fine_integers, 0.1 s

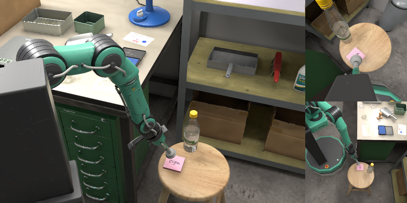R 201 -486 533, 12 -43 -90, -98 -18 -5, 40. Camera -623 -161 1571, 72 -22 -66, -29 -96 0
20107,-48623,53344,21699,-18214,5516,4000

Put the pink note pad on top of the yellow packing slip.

20294,-49005,51748,21943,-17837,5438,4000
